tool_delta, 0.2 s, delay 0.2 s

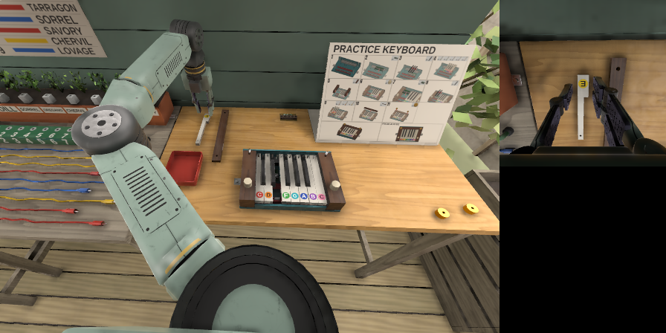R -168 444 630, 0 100 9, 100 0 -5, 35. Base. Camera 496, 0 78 62, 100 0 0

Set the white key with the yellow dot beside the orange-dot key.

R499501523500500501500 B500500500
